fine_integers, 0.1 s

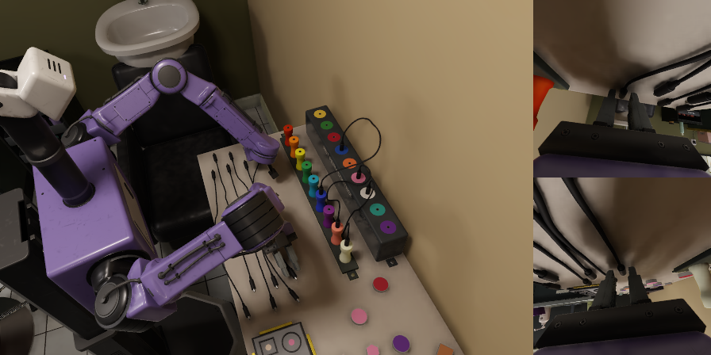R 427 -206 24, 2 -71 -71, 100 3 0, 24. L 537 247 23, 9 70 -70, -99 13 0, 24. Base. Camera 240 -655 1006, 22 60 -77, 89 -45 -10
42735,-20569,2352,17328,17812,-7187,2423,53697,24693,2299,-16236,18530,6764,2420,0,0,0

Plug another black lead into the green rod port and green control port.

42747,-20569,1857,17320,17828,-7165,2423,53725,24709,1765,-16233,18537,6747,2421,-4,0,-1
